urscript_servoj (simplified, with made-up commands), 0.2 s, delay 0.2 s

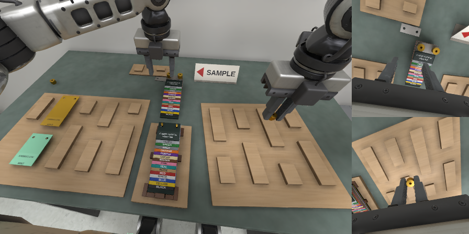R joints 114 53 -107 123 -77 85 -113, 360 -191 105, 0 0 -100, 0 -100 0, 17. L joints 89 25 -82 84 83 -95 58, 517 97 88, 11 0 -99, 0 -100 0, 54. Torso joints 359. Base. Head 6 52. Camera 115 8 375, 62 7 -78, 11 -99 0
right: servoj([1.9845, 0.9251, -1.8598, 2.1444, -1.3420, 1.4753, -1.9724])
right: rq_move(216)
left: servoj([1.5477, 0.4340, -1.4267, 1.4591, 1.4405, -1.6496, 1.0139])
left: rq_move(130)
set_torso([0.359])
set_base([0.000, 0.000, 0.0000])
set_head([0.1084, 0.9013])

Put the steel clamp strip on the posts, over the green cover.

right: servoj([1.9842, 0.9244, -1.8601, 2.1436, -1.3423, 1.4754, -1.9729])
right: rq_move(227)
left: servoj([1.5463, 0.4193, -1.4236, 1.4082, 1.4473, -1.6532, 0.9796])
left: rq_move(102)
set_base([0.000, 0.000, -0.0002])
